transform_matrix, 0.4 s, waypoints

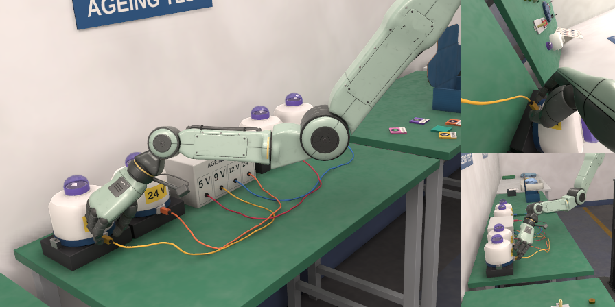R 662 458 867, 51 -3 -86, 4 100 -1, 12, tips 20 33 148, 21 79 150, 8 52 89, -13 48 80. Base. Camera -344 1059 1446, 66 -67 -34, -73 -68 -8
matrix: -0.859 0.041 0.511 0.662 0.033 0.999 -0.026 0.458 -0.512 -0.005 -0.859 0.867; gripper: 0.012; thumb: 0.020 0.033 0.148; index: 0.021 0.079 0.150; middle: 0.008 0.052 0.089; ring: -0.013 0.048 0.080
base: 0.000 0.000 0.000

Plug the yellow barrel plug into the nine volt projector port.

matrix: -0.858 0.041 0.511 0.620 0.033 0.999 -0.025 0.458 -0.512 -0.005 -0.859 0.908; index: 0.020 0.079 0.150
